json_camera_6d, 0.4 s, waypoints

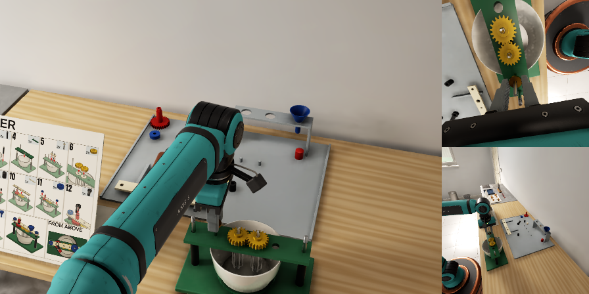R -11 144 1077, 0 78 62, -24 61 -76, 23. Base. Camera 1801, 0 -78 -62
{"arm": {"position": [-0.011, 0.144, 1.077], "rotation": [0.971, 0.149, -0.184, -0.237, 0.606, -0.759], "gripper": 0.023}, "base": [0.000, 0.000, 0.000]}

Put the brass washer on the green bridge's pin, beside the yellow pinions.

{"arm": {"position": [-0.011, 0.169, 1.097], "rotation": [0.972, 0.149, -0.184, -0.237, 0.607, -0.758], "gripper": 0.019}, "base": [0.000, 0.000, 0.000]}
